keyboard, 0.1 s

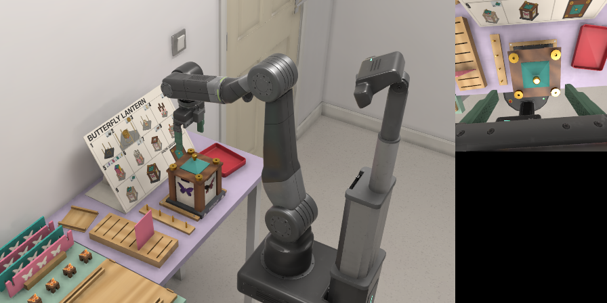R -115 1107 1592, 0 100 0, 52 0 85, 110. Base. Camera 1378, 0 59 81, 100 -1 0

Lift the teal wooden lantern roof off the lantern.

> d3 f4 w1
